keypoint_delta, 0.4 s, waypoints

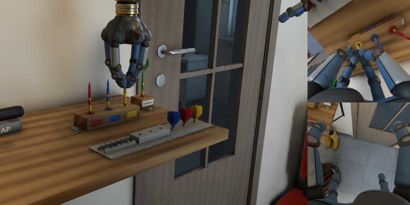R 446 114 1138, -51 77 38, 85 41 33, 195, tips 0 -110 179, 109 0 179, 0 109 179, -109 0 179. L -68 259 1092, 0 100 0, -45 0 -89, 0, tips 0 9 178, 9 0 179, -1 -10 178, -10 0 179. Base. Camera 363, 1 28 96, 100 -4 0

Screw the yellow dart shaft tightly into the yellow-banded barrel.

R499500500501501501501500501t500500500m500500500 L499502500490500510511500485t500481487i471500479m501527481r529499480 B500500500
